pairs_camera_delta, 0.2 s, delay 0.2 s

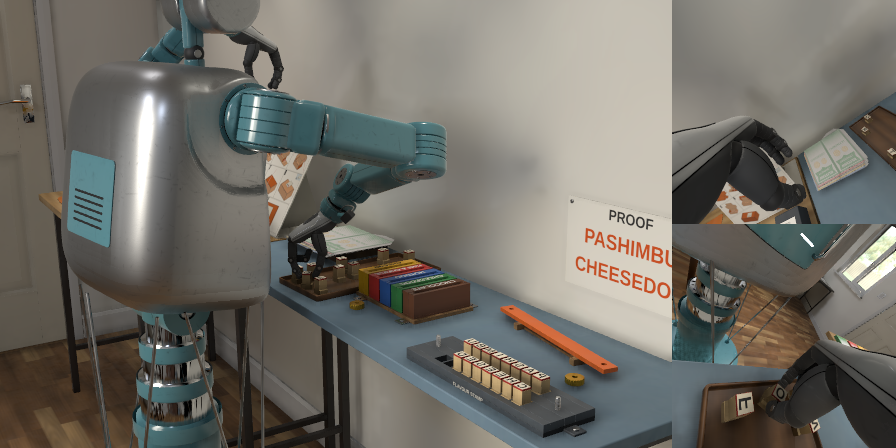R -62 106 1858, 3 97 24, -98 -2 19, 10, tips 16 29 124, 15 64 126, 6 44 74. L -168 -324 1981, 2 97 24, -77 17 -61, 39, tips 15 -19 124, 24 -74 125, 6 -74 125. Base. Camera 589, -3 -97 -24

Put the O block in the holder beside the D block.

R: position x=+0 y=+0 z=+0 grip=-10 thumb thumb_x=+0 thumb_y=+5 thumb_z=-1 index index_x=+1 index_y=-7 index_z=-2 middle middle_x=+0 middle_y=+0 middle_z=+0 | L: position x=+0 y=+0 z=+0 grip=-1 thumb thumb_x=+0 thumb_y=+0 thumb_z=+0 index index_x=+0 index_y=+1 index_z=+0 middle middle_x=+0 middle_y=+0 middle_z=+0 | base forward=+0 left=+0 turn_left=+0.0
